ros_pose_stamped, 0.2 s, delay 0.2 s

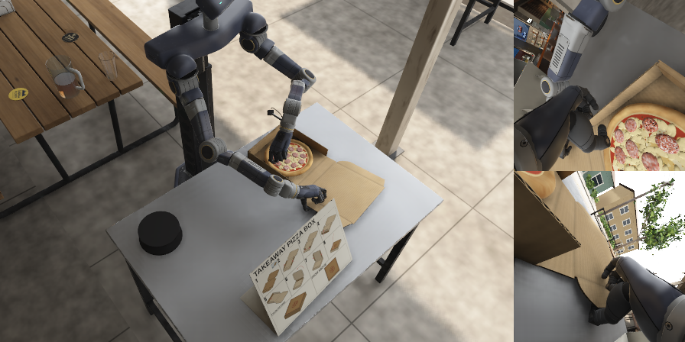R 750 -100 860, 57 12 -81, 31 89 34, 28, tips 16 17 106, 16 77 108, 6 44 74, -10 40 66, -21 39 60. L 508 -70 931, 26 2 -97, -7 100 0, 19, tips 17 -23 107, 17 -71 108, 6 -44 74, -10 -40 66, -21 -39 60. Base. Camera 1209 -1069 2389, -39 48 -79, 74 67 4
right_pose: {position: {x: 0.7495, y: -0.1004, z: 0.8601}, orientation: {x: 0.203, y: 0.930, z: 0.124, w: 0.279}}
right_gripper: {position: 0.0277}
right_thumb: {thumb_x: 0.0162, thumb_y: 0.0174, thumb_z: 0.1064}
right_index: {index_x: 0.0161, index_y: 0.0765, index_z: 0.1078}
right_middle: {middle_x: 0.0063, middle_y: 0.0435, middle_z: 0.0741}
right_ring: {ring_x: -0.0098, ring_y: 0.0403, ring_z: 0.0660}
right_little: {little_x: -0.0211, little_y: 0.0386, little_z: 0.0598}
left_pose: {position: {x: 0.5077, y: -0.0703, z: 0.9315}, orientation: {x: -0.036, y: 0.991, z: 0.006, w: 0.131}}
left_gripper: {position: 0.0194}
left_thumb: {thumb_x: 0.0169, thumb_y: -0.0230, thumb_z: 0.1066}
left_index: {index_x: 0.0170, index_y: -0.0708, index_z: 0.1082}
left_middle: {middle_x: 0.0064, middle_y: -0.0439, middle_z: 0.0742}
left_ring: {ring_x: -0.0099, ring_y: -0.0400, ring_z: 0.0662}
left_little: {little_x: -0.0211, little_y: -0.0387, little_z: 0.0600}
base: {forward: 0.0000, left: 0.0000, turn_left: 0.000}

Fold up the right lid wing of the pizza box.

right_pose: {position: {x: 0.7496, y: -0.1002, z: 0.8601}, orientation: {x: 0.203, y: 0.931, z: 0.123, w: 0.279}}
right_gripper: {position: 0.0273}
right_thumb: {thumb_x: 0.0159, thumb_y: 0.0179, thumb_z: 0.1067}
right_index: {index_x: 0.0161, index_y: 0.0757, index_z: 0.1078}
right_middle: {middle_x: 0.0063, middle_y: 0.0436, middle_z: 0.0742}
right_ring: {ring_x: -0.0101, ring_y: 0.0399, ring_z: 0.0656}
right_little: {little_x: -0.0208, little_y: 0.0386, little_z: 0.0598}
left_pose: {position: {x: 0.5718, y: -0.0055, z: 0.9270}, orientation: {x: -0.083, y: 0.981, z: 0.019, w: 0.176}}
left_gripper: {position: 0.0258}
left_thumb: {thumb_x: 0.0159, thumb_y: -0.0188, thumb_z: 0.1066}
left_index: {index_x: 0.0160, index_y: -0.0754, index_z: 0.1072}
left_middle: {middle_x: 0.0064, middle_y: -0.0439, middle_z: 0.0736}
left_ring: {ring_x: -0.0099, ring_y: -0.0401, ring_z: 0.0657}
left_little: {little_x: -0.0209, little_y: -0.0386, little_z: 0.0600}
base: {forward: 0.0000, left: -0.0001, turn_left: 0.000}
